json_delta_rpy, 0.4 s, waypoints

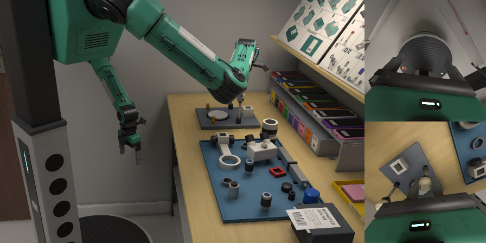R 628 -265 939, -1 1 -100, -84 -55 1, 32. L 268 47 651, 0 0 -100, 0 -100 0, 110. Base. Camera -518 -1132 1494, 62 66 -43, 73 -68 2

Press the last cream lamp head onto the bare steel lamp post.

{"right": {"position": {"x": 1.3, "y": -0.6, "z": -1.5}, "rotation": {"roll": 0.1, "pitch": 0.6, "yaw": 0.4}, "grip": 0.21}, "left": {"position": {"x": 0.6, "y": -0.1, "z": 0.5}}, "base": {"forward": 0.2, "left": 0.1, "turn_left": 0.0}}
